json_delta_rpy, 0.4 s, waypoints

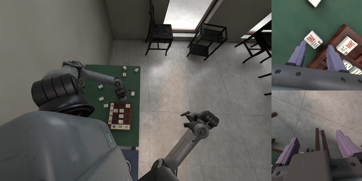R 536 -118 218, 0 0 -100, 0 -100 0, 94. L 214 324 56, 0 0 -100, -14 -99 0, 51. Base. Head 59 69. Camera 189 48 929, 19 31 -93, 86 -51 0

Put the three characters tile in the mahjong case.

{"right": {"position": {"x": -0.2, "y": -0.4, "z": -0.3}}, "left": {"position": {"x": 8.6, "y": 9.3, "z": -1.6}, "rotation": {"roll": -0.1, "pitch": 0.1, "yaw": 31.0}}, "base": {"forward": -0.1, "left": -0.1, "turn_left": 0.0}}
